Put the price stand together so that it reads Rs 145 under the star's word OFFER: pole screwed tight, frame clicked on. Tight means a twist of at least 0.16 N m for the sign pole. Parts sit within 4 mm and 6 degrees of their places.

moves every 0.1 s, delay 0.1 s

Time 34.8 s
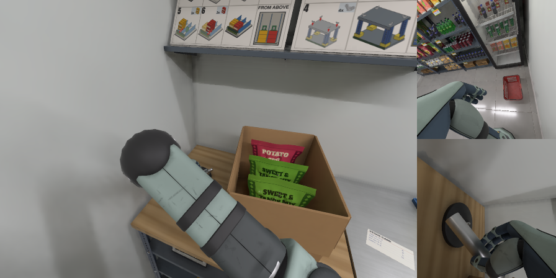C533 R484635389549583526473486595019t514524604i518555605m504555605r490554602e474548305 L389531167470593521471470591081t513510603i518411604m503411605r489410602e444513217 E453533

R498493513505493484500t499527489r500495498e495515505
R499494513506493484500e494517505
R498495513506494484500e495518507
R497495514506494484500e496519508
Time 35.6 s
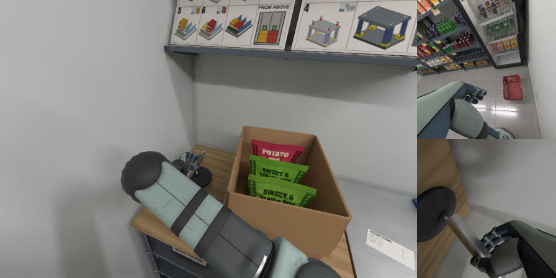C533 R482629403574545550449490585019t514524604i518555605m504555605r489554602e470563309 L389531167471593521471470591081t513510603i518411604m503411605r489410602e444513217 E453533

R498497517506494483500e499526509
R499498518506494484500t498527489e500527509
R499501519506493484500
R499506519505493484500
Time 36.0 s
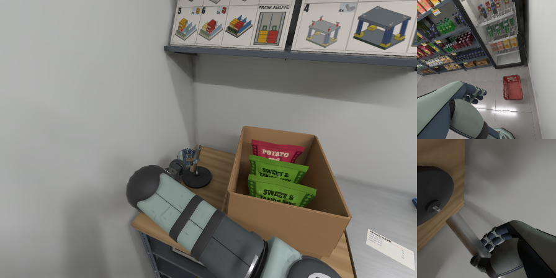C533 R481628411577521560439496579019t514524604i518555605m504555605r489554602e470574312 L389531167471593521471470591081t513510603i518411604m503411605r489410602e444513217 E453533

R499511518505494486500
R500513511503496491500
R501512504
R501506501
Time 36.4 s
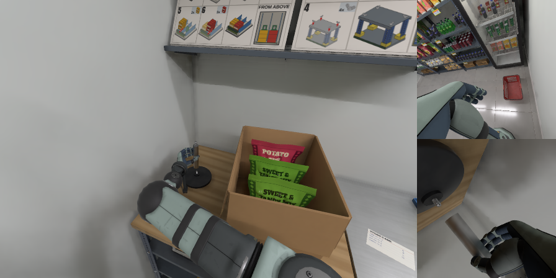C533 R480633417575504566434504575019t513524604i518555605m504555605r489554602e471586315 L389531167471593521471470591081t513510603i518411604m503411605r489410602e444513217 E453533

hold
hold
hold
R501502498
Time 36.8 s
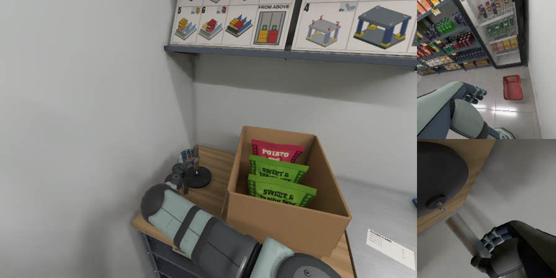C533 R480634418575505566433503575019t513524604i518555605m504555605r489554602e471587315 L389531167470593521471470591081t513510603i518411604m503411605r489410602e444513217 E453533

R501505496
R501506496
R501505496
R502503497
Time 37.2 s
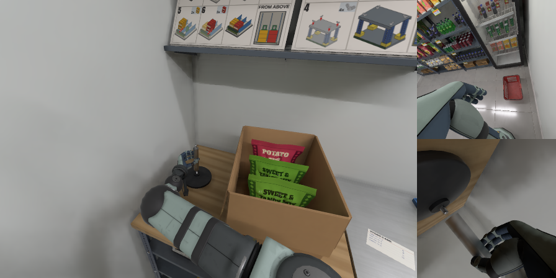C533 R480636417575505566433503574019t513524604i518555605m504555605r489554602e471589315 L389531167470593521471470591081t513510603i518411604m503411605r489410602e444513217 E453533

hold
R501499499501500500500
hold
hold
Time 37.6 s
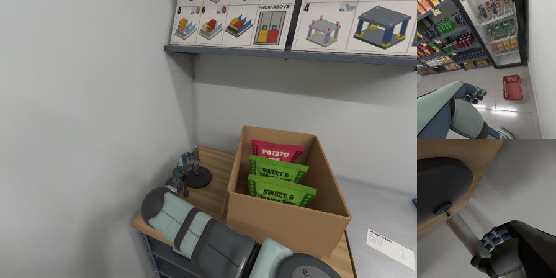C533 R480637416575504567433503574019t513524604i518555605m504555605r489554602e471589315 L389531167470593521471470591081t513510603i518411604m503411605r489410602e444513217 E453533

hold
Rt497527489m500492497r501495498
hold
R502499499
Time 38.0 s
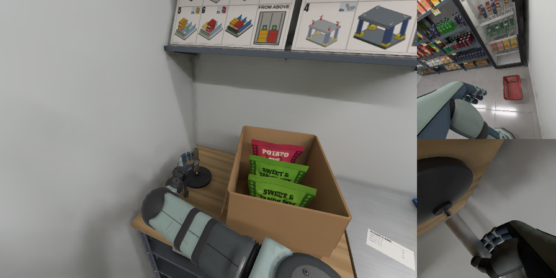C533 R480637417575504566433503575019t512523604i518555605m503555605r490555602e471589315 L389531167470593521471470591081t513510603i518411604m503411605r489410602e444513217 E453533

R502501499
R502502499
R502503499
R501504499
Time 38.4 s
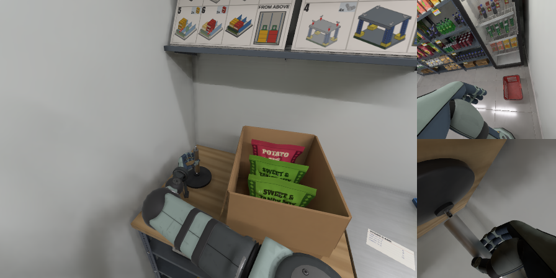C533 R481638417575504566433503575019t512523604i518555605m503555605r490555602e472590315 L389531167470593521471470591081t513510603i518411604m503411605r489410602e444513217 E453533

R501504499t500527489
R501499499
hold
R501499499
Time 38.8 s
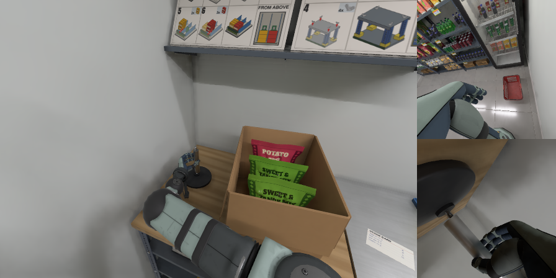C533 R480638417575504566433503575019t511523604i518554605m503555605r490555602e472591315 L389531167470593521471470591081t513510603i518411604m503411605r489410602e444513217 E453533

hold
hold
hold
R501496500
R500493500t502527489i499485495r501495498
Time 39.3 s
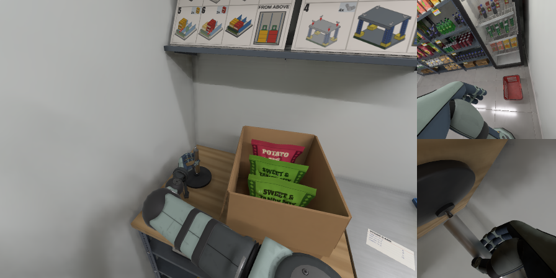C533 R480638417575504566433503575019t511523604i518554605m503555605r490555602e472590315 L389531167470593521471470591081t513510603i518411604m503411605r489410602e444513217 E453533

R500493500
hold
hold
hold
hold
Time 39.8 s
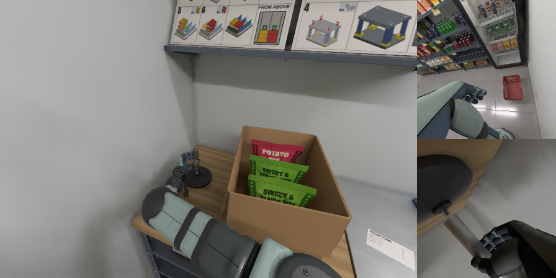C533 R480637417575504566433503575019t513523604i518555605m503555605r491555602e471589315 L389531167470593521471470591081t513510603i518411604m503411605r489410602e444513217 E453533

R501500499500500502500
R501501499500500503500
hold
hold
R501499499
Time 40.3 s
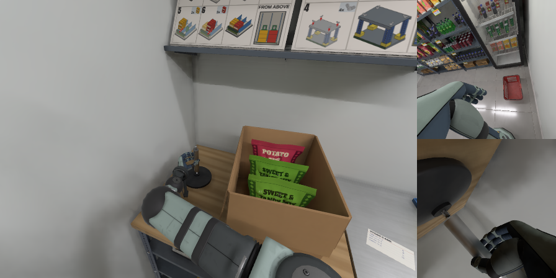C533 R480637417574506566433501575019t513523604i518555605m503555605r491555602e472589315 L389531167470593521471470591081t513510603i518411604m503411605r489410602e444513217 E453533

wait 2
R501499499
R501500499
R501501499
R501501499r500496499
R501501499
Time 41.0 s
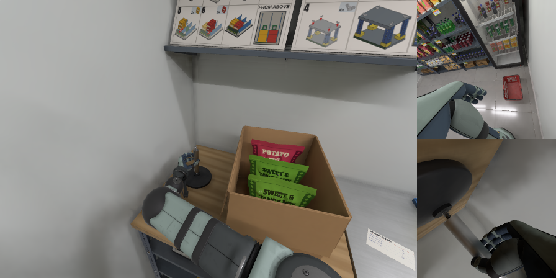C533 R480638417574506566433501575019t513523604i518555605m503555605r490555602e472590315 L389531167470593521471470591081t513510603i518411604m503411605r489410602e444513217 E453533

R501501499
R501501499
R501501499
R501501499
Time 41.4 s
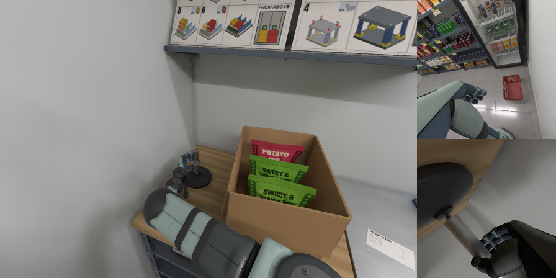C533 R480639417574506566433501575019t513523604i518555605m503555605r490555602e472591315 L389531167470593521471470591081t513510603i518411604m503411605r489410602e444513217 E453533

R501502499
R501502499
R501502499
R501502499
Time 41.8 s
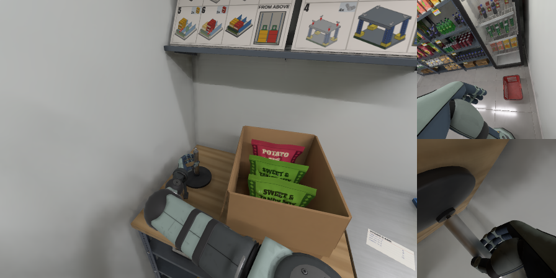C533 R480640417575506566433501575019t513523604i518554605m503555605r490555602e472592316 L389531167470593521471470591081t513510603i518411604m503411605r489410602e444513217 E453533

R501499499
hold
R501499500
hold
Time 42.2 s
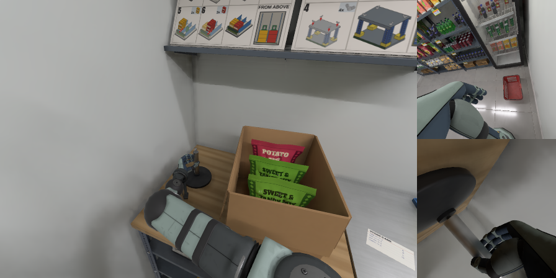C533 R480640417574506566433501575020t513523604i518555605m503555605r490555602e472592316 L389531167470593521471470591081t513510603i518411604m503411605r489410602e444513217 E453533

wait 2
Rt501519494i499490496m500495498r500497499
Rt500505499i500498499m500499499r500499500
Rt500499500i500501500m500501500r500501500
hold
Ri500501500m500501500r500501500
Rt500500499i500501500m500501500r500502500
Rt500497500i500504500m500504500r500504500
Rt500493500i500507500m500507500r500508500
Rt499491500i500509500m500510500r500510500
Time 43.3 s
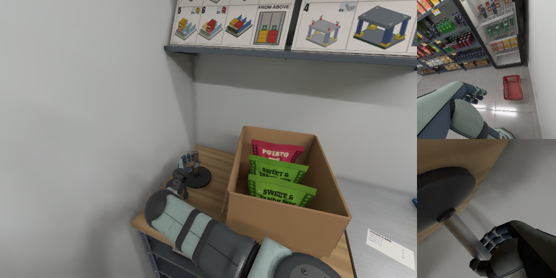C533 R480640417574506566433501575030t513518604i518560605m503560605r490560602e472592316 L389531167470593521471470591081t513510603i518411604m503411605r489410602e444513217 E453533

Rt500491500i500510500m500510500r500511500
Rt500494500r499506500
hold
Rt500499500r500501500
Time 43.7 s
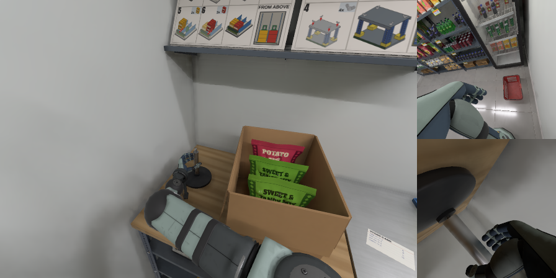C533 R480640417574506566433501575048t513509604i518570605m503570605r490570602e472592316 L389531167470593521471470591081t513510603i518411604m503411605r489410602e444513217 E453533

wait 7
R501498499
R501494499
R501491499499500502500
R502490500494500507500
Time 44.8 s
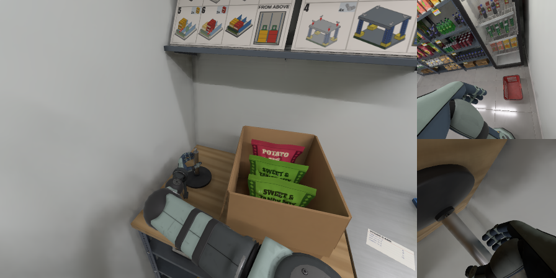C533 R480638417574507566433501575048t513509604i518570605m503570605r490570602e472589315 L389531167470593521471470591081t513510603i518411604m503411605r489410602e444513217 E453533

R502490500490500511500
R502490499488501514500
R502492499488501514500
R502493500488500514500
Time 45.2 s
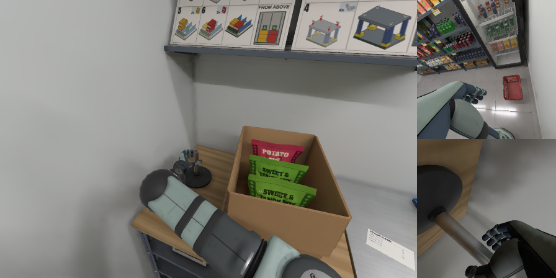C533 R480635417571531563434501575048t513509604i518570605m503570605r490570602e473573317 L389531167470593521471470591081t513510603i518411604m503411605r489410602e444513217 E453533

R502494500487500514500
R502493500487500514500
R502493500488500514500
R502493500488500514500
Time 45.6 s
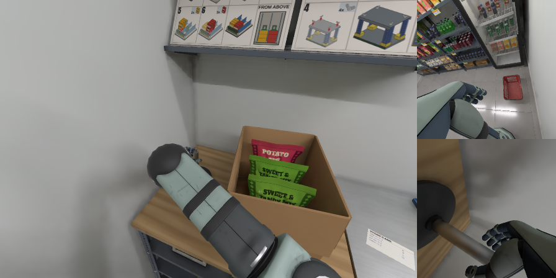C533 R480633417562556555433501574048t513509604i518570605m503570605r490570602e481559321 L389531167470593521471470591081t513510603i518411604m503411605r489410602e444513217 E453533

R503493500488500514500
R503493500488501514500
R502494501488501514500
R502494501488500514500
